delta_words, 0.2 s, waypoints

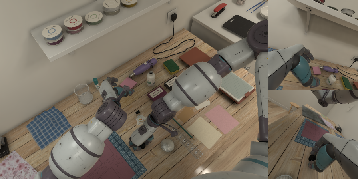R -23 954 330, 0 100 0, -91 0 -42, 21, tips 21 32 153, 30 76 154, 6 71 155. L -99 727 525, 46 65 60, 80 -1 -60, 76, tips 21 -10 153, 30 -107 155, 6 -107 154. Camera 974, -5 82 57, 100 6 0

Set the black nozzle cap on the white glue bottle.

R right 0 close 18t502526493i500486495m500494496 L right 0 close 1t500500500i500499500m500500500
